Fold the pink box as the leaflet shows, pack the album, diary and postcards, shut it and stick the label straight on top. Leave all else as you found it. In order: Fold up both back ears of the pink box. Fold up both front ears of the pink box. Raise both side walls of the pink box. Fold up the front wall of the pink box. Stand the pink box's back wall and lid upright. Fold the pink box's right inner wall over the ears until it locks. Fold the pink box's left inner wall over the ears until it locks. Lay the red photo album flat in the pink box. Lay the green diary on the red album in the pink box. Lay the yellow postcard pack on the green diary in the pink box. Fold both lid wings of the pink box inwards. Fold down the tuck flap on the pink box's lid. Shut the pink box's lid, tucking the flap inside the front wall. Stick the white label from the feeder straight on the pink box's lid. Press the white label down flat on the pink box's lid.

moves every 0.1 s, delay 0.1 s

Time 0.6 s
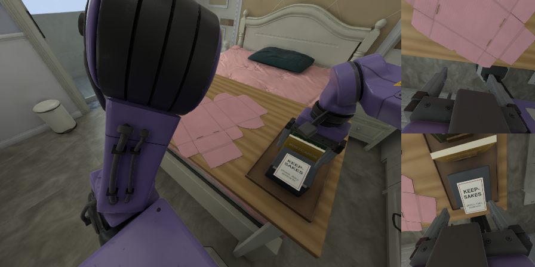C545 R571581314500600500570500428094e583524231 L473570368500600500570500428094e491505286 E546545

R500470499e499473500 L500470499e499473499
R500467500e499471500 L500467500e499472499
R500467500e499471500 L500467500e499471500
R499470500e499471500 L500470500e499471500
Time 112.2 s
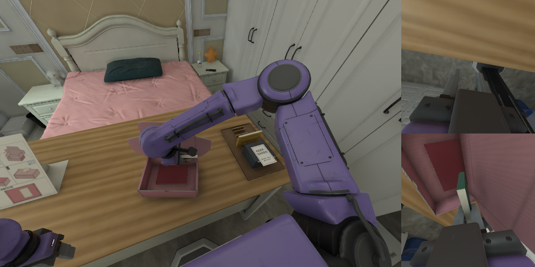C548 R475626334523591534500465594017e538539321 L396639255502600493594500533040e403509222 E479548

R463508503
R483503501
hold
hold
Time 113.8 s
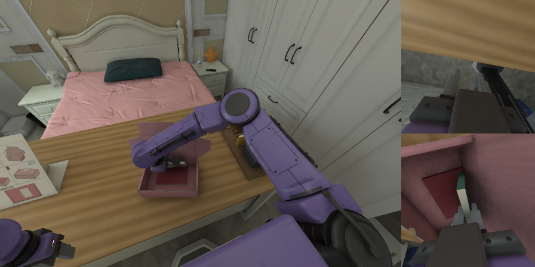C548 R465647339522591536502462593025e526554322 L396639255503600493594500533040e403509222 E479548

R500502499500501500515
R500504498
R500508498500500500512
R500511496
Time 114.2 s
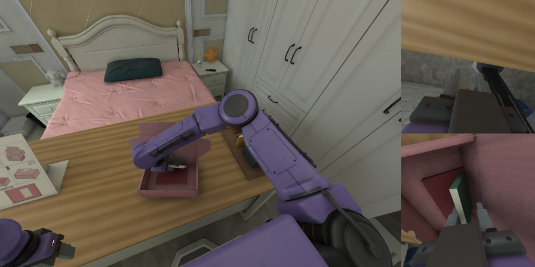C548 R466649339522591536502462593052e525555322 L396639255503600493594500533040e403509222 E479548

R500512494500500500510
R500512493
R500513493499500500507
R500514493
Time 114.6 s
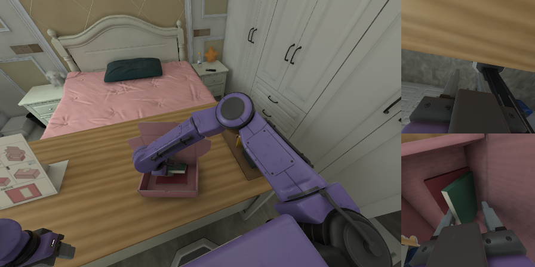C548 R465653337522591536502462593069e523557322 L396639255503600493594500533040e403509222 E479548

R500515494498500501503
R500515495498500501500e500511502
R500513497498500500511e500512502
R500510496498500500500
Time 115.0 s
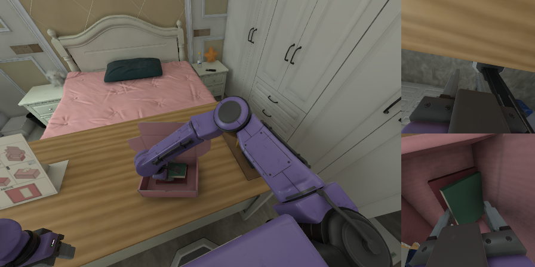C548 R465658335522592534502465594083e523560322 L396639255503600493594500533040e403509222 E479548

R500505494498500500500
hold
hold
hold
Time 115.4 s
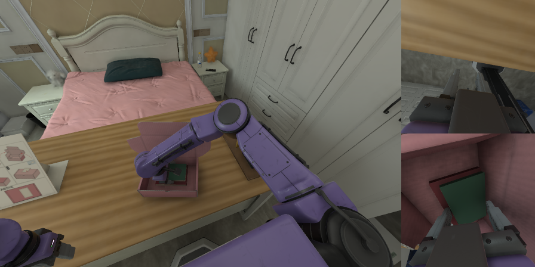C548 R465658334522592532502466594083e523561322 L396639255503600493594500533040e403509222 E479548

hold
R500478499
R502456499e512472500
R511439498499499500500e524459501
R524440495498498500460e535459503
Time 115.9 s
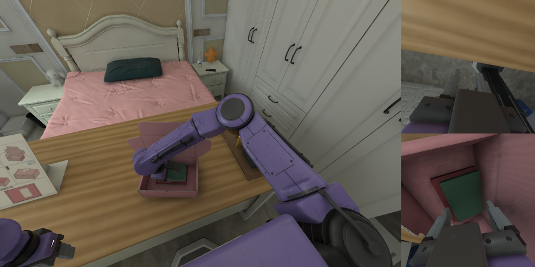C548 R466648333521592532502466594083e526554322 L396639255503600493594500533040e403509222 E479548

R542454492496497499460e547463505
R556469489496496499468e556471506
R566482487495496499500e563477505
R570488485495496499500e567484503
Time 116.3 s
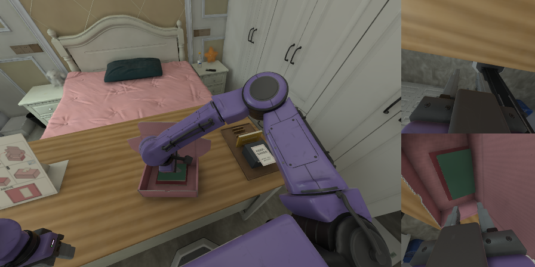C548 R484635330520594529498471596040e543543324 L396639255503600493594500533040e403509222 E479548

R571490485494495498500e570490500
R571491485494495498500e573494495
R572492489494495498500e576498489
R571493495494495498500e580505484
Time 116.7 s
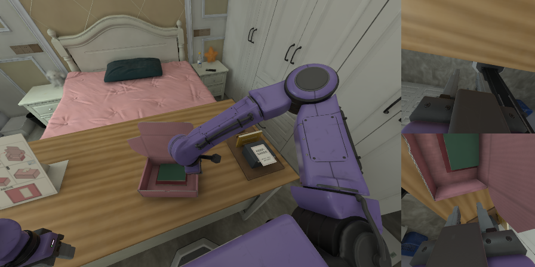C548 R505632326519595525492476597040e567540323 L396639255503600493594500533040e403509222 E479548

R568495508494495498500e580514479
R564498522494495498500e576524476
R558501536494495498500e568528474
R554503545494495498500e555530475
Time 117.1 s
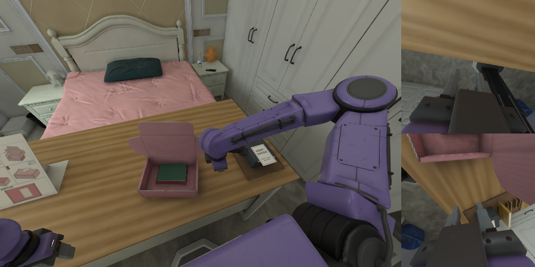C548 R528631333519596519486483598040e593547316 L396639255503600493594500533040e403509222 E479548

R551504550495495498500e543529477
R550504552495495498500
R550504552495495498500
R549503553495495499500
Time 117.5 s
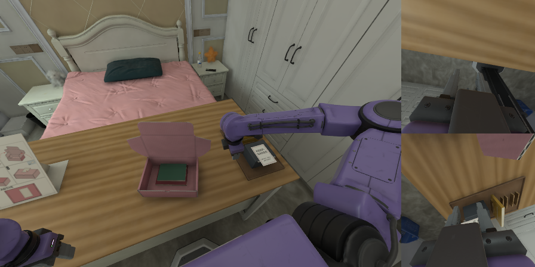C548 R542632348519597515480489597040e606555308 L396639255503600493594500533040e403509222 E479548

R548501555495495499500
R545499557495495499500
R543497559495495498500
R540497559496495499500e490502511
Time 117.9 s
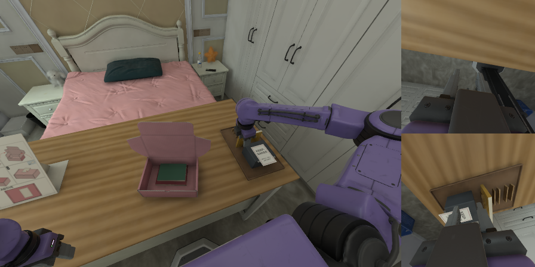C548 R558632368519598509474496597040e608558307 L396639255503600493594500533040e403509222 E479548

R537503556496495499500
R532509548497496499500
R522510533498497499500
hold
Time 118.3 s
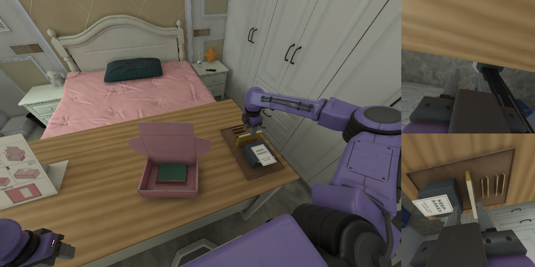C548 R568634383520598505470501595040e603558312 L396639255503600493594500533040e403509222 E479548

hold
hold
hold
hold
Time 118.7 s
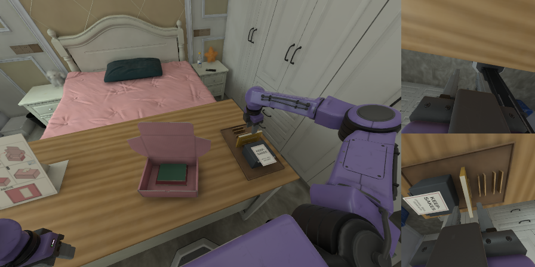C548 R569635384520598506470500595040e602559313 L396639255503600493594500533040e403509222 E479548

hold
hold
R501500501
hold
hold
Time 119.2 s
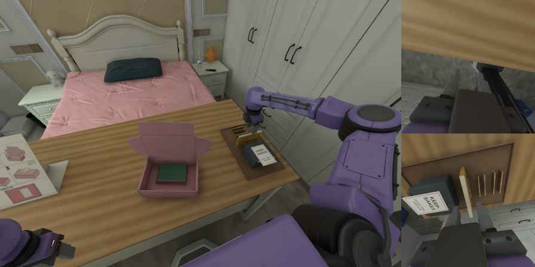C548 R569635384520598506470500595040e602559313 L396639255503600493594500533040e403509222 E479548

hold
R503522501
R506542501
R506549501
R504538501
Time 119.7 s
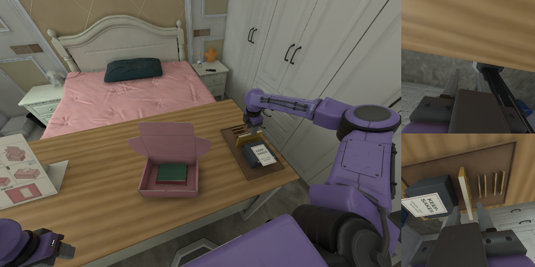C548 R570644384520598506470501595040e601561314 L396639255503600493594500533040e403509222 E479548

R501521500
R500509499
hold
hold
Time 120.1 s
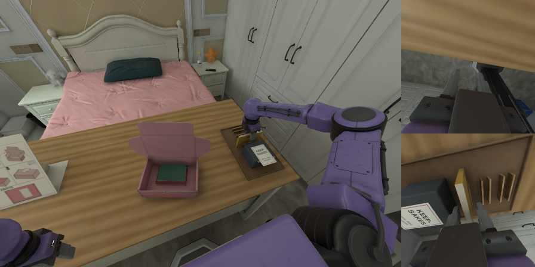C548 R570650384520598506470500595040e600562315 L396639255503600493594500533040e403509222 E479548

hold
R500500501500500500460
hold
R500500500
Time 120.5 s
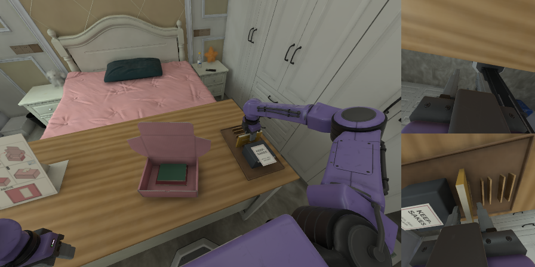C548 R570650384520598506470500595016e600562315 L396639255503600493594500533040e403509222 E479548

hold
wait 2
R500496500
R500478500e506498495
R498457499
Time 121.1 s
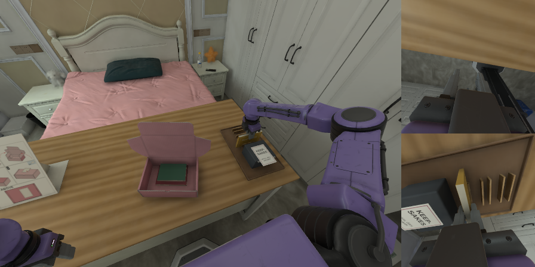C548 R570648384520598506470500595016e600562315 L396639255503600493594500533040e403509222 E479548

R491442494501501500500
R482440487502502500500
R469449478503503500500
R461460469504504500500
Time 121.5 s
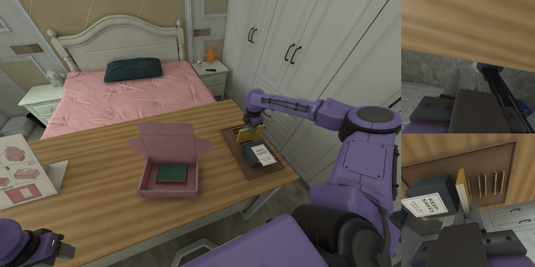C548 R567632382520598508471498596016e604557311 L396639255503600493594500533040e403509222 E479548

R458471459504504501500
R461479451504504501500
R466484444504504501500e512498487
R469487440504505501500
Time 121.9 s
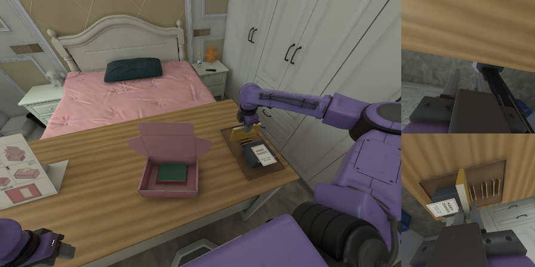C548 R554622369519597512475493597016e606554307 L396639255503600493594500533040e403509222 E479548

R471489438505505501500
R471489438505505501500
R472490438505505501500
R471490438504505501500
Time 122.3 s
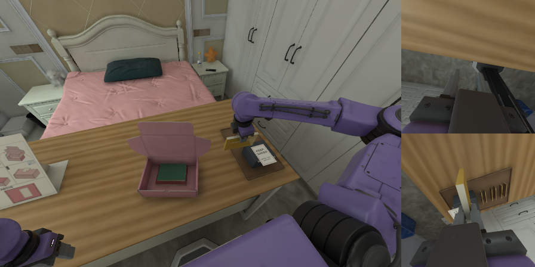C548 R544618349519597518480486597016e609553304 L396639255503600493594500533040e403509222 E479548

R468492440504505501500e486477505
R462493446504505500500e472468514
R452498461505505500500
R443503477505505501500
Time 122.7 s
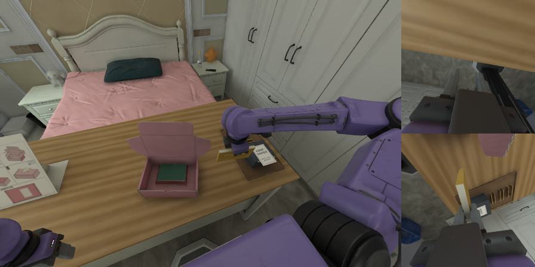C548 R533616331520596522486481597016e601543308 L396639255502600493594500533040e403509222 E479548

R436509492505505501500
R432511502505504502500e421478528
R431513506505504502500e421488525
R431513507505504502500e424496519
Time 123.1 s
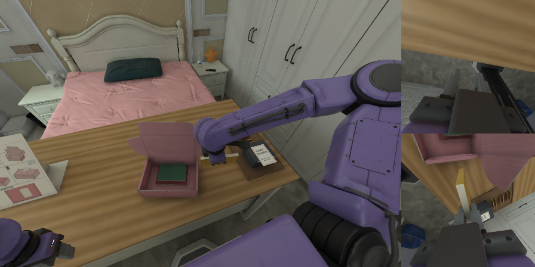C548 R513618328522594527491475596016e576533317 L396639255502600493594500533040e404509222 E479548

R432513508505504502500e425501513
R431513508505504502500e427505508
R431513508506504502500e429509504
R431513508506504502500
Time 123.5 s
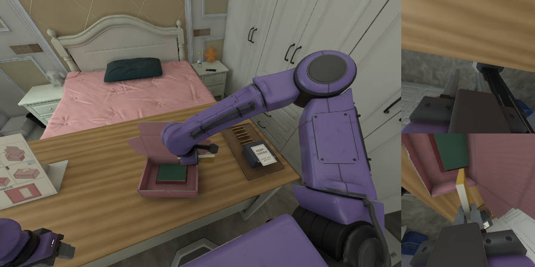C548 R491622331522593531497469595016e551534321 L396639255502600493594500533040e403509222 E479548

R432513509506504502500
R435512509505504502500e439519492
R453509505
R474505502502501502500
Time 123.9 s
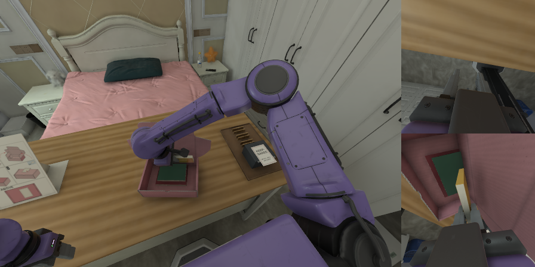C548 R468627334523591535502464593016e531540319 L396639255503600493594500533040e404509222 E479548

hold
hold
hold
hold
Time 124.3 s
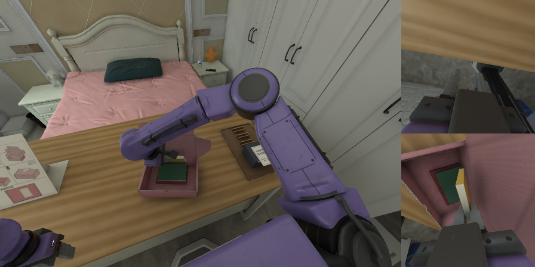C548 R466627334522591536502463593016e529540319 L396639255503600493594500533040e403509222 E479548

R499512504
R499524508
R500534511500499500500
R500535511e494523507
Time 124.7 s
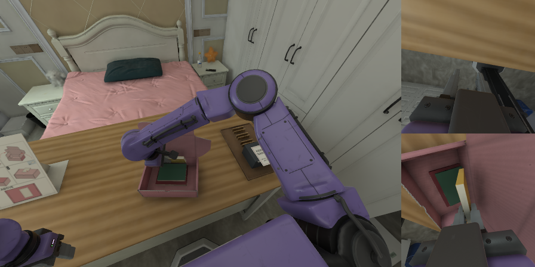C548 R466632336522591536503463593016e528544320 L396639255503600493594500533040e403509222 E479548

R500529508e496520506
R500520505e496515504
R501514503e497509502
R501511502501500500525e498508502
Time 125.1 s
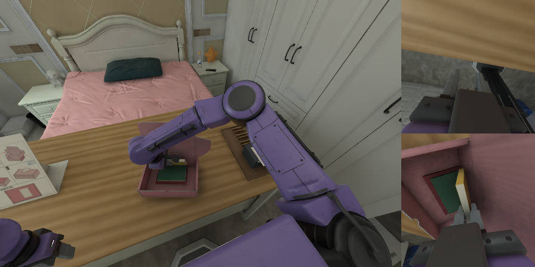C548 R465642339521591536502463593016e526549321 L396639255503600493594500533040e403509222 E479548

R500506501e499504501
R500501500500500500522
R500503499
R500508498500500500513
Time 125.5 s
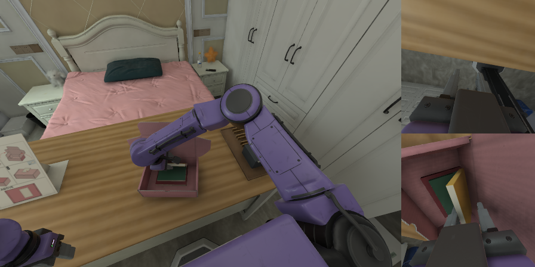C548 R465643339522591536502462593043e526550321 L396639255503600493594500533040e403509222 E479548

R500512496
R500512494500500500510
R500512493
R500513492499500500508
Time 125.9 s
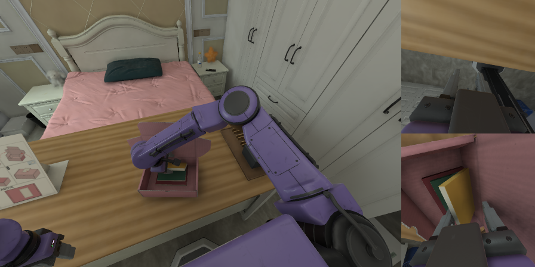C548 R465647337522591536502463593066e524552321 L396639255503600493594500533040e403509222 E479548

R500515493
R500517494499500500504
R500517495498500500500e498512502
R500516496498500500511e499512502
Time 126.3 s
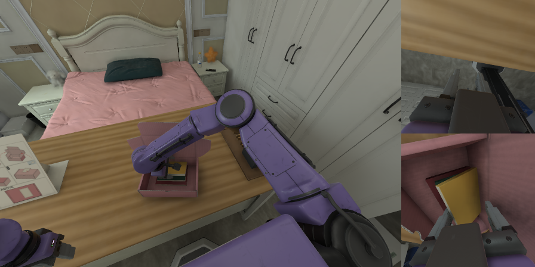C548 R465652335522591535502463593078e523555321 L396639255503600493594500533040e403509222 E479548

R500511495e500509502
R500506494499500500500
hold
hold
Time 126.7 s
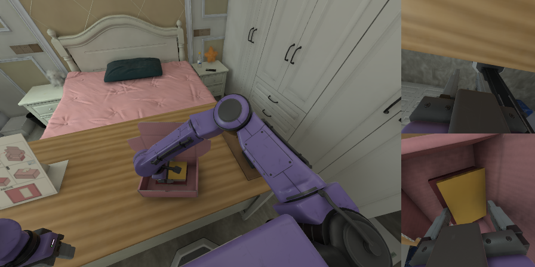C548 R465655334522592534502465594089e522557321 L396639255503600493594500533040e403509222 E479548

hold
hold
hold
R501500499e508511506
Re514524511
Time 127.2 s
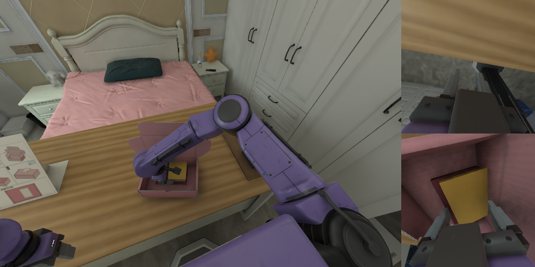C548 R465655333522592534502465594089e523558322 L396639255503600493594500533040e403509222 E479548

Re520534514
Re521539513
R501500502500500500500e519538510 Le500500500
Re514528506
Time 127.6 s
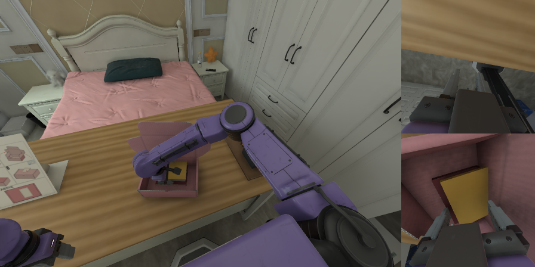C548 R465655333522592533502466594089e529569326 L396639255503600493594500533040e403509222 E479548

R500500501
hold
hold
hold
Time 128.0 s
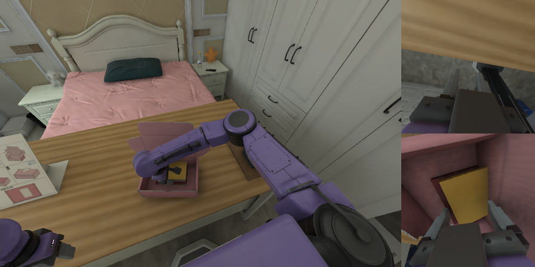C548 R465655333522592533502466594089e531573327 L396639255503600493594500533040e403509222 E479548

R500481500
R500463499
R502447497e509468502
R506444494e512465501
R512444490e517465501
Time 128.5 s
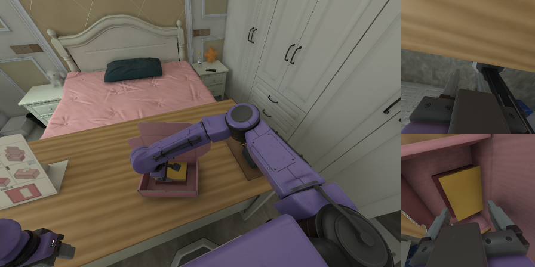C548 R466641332521592533502466594089e533564327 L396639255503600493594500533040e403509222 E479548

R518446487e521462500
R522449482e522462498
R525451480e524461496
R526451479e525462494
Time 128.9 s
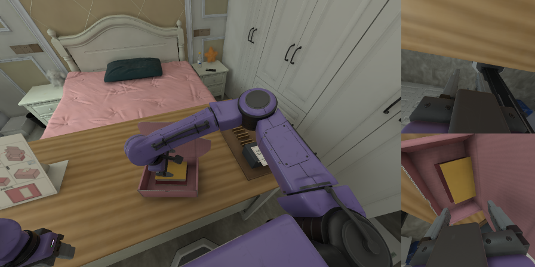C548 R471626328521592534502465594089e540552327 L396639255503600493594500533040e403509222 E479548

R525454480e524465493
R519467486
R510482492
hold
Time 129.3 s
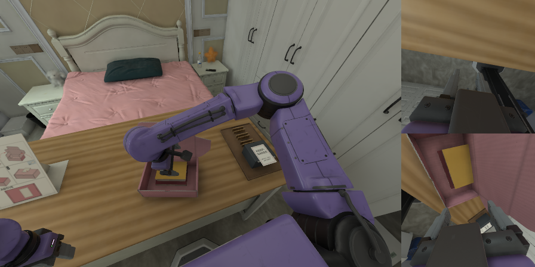C548 R479612323521592534502465594089e546543325 L396639255503600493594500533040e403509222 E479548

hold
R500500500
hold
hold
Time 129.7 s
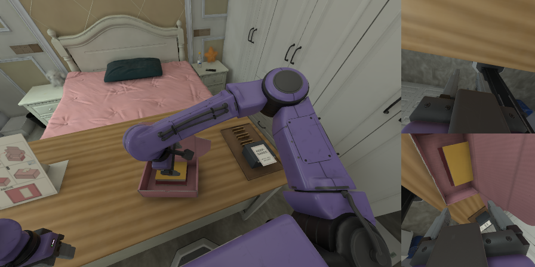C548 R479612322522592533502465594089e546543324 L396639255503600493594500533040e403509222 E479548

hold
R501500499
hold
hold
hold
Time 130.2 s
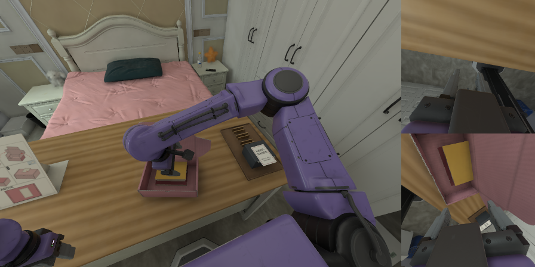C548 R479612322522592533502465594089e546543325 L396639255503600493594500533040e403509222 E479548

hold
B500500493
B500500482
R501500501 B500500466
R502500501 B500500453
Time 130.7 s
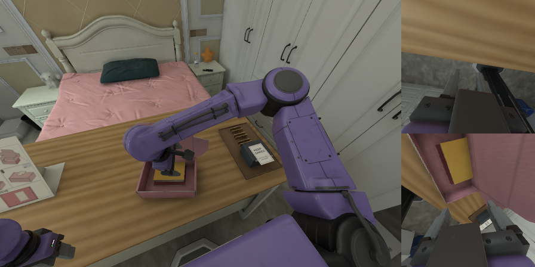C548 R479612322522592533502465594089e547543325 L396639255503600493594500533040e404509223 E479548

L502499502 B500500442
B500500433
R501500500 B500500426
L500500500 B500500421
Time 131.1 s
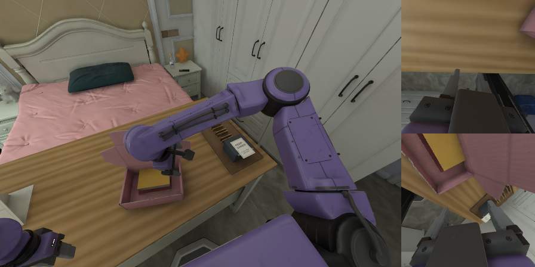C548 R479612322522592533502466594089e547542324 L396639256503600493594500533040e403509222 E479548

R501500500 B500500420
B500500421
B500500425
B500500432
